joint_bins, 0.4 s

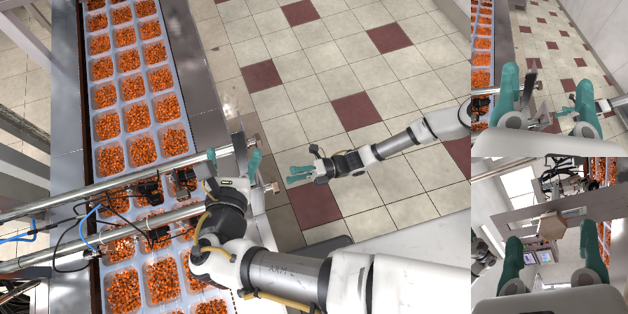R joints 18 95 44 96 -102 -48 -91, 389 165 1113, 9 99 5, 1 5 -100, 72. L joints 75 -13 15 140 -96 -75 -123, 363 320 1432, 89 -35 -29, -35 -93 2, 72. Torso joints 929. Camera 159 328 1888, 40 -2 -91, -27 -96 -10

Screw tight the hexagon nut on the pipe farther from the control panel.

115 170 147 63 144 111 66 255 128 127 128 128 128 128 128 255 128
